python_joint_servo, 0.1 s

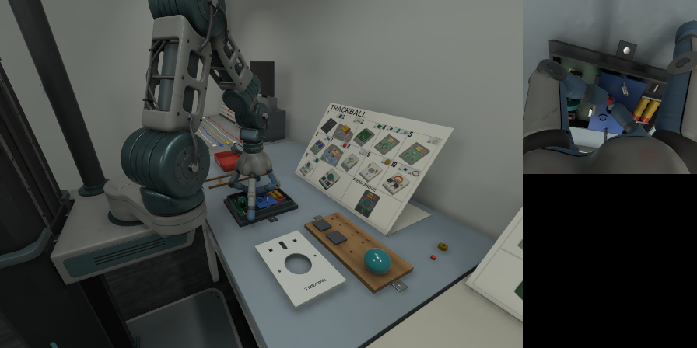R joints 64 -99 16 131 0 33 65, 370 21 824, 0 0 -100, 87 -48 0, 13, tips 0 -16 127, 113 0 147, 0 16 127, -117 0 144. Torso joints 551. Base. Camera 122 -572 1224, 37 81 -45, 90 -43 -2
arm.servo_j([1.117, -1.736, 0.272, 2.290, -0.003, 0.580, 1.126])
arm.gripper.move(0.013)
arm.move_thumb(0.000, -0.016, 0.127)
arm.move_index(0.113, 0.000, 0.147)
arm.move_middle(0.000, 0.016, 0.127)
arm.move_ring(-0.117, 0.000, 0.144)
torso.move(0.551)
base.move(0.000, 0.000, 0.000)

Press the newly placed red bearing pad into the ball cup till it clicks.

arm.gripper.move(0.015)
arm.move_thumb(0.000, -0.017, 0.127)
arm.move_index(0.123, 0.000, 0.139)
arm.move_middle(0.000, 0.017, 0.127)
arm.move_ring(-0.123, 0.000, 0.139)
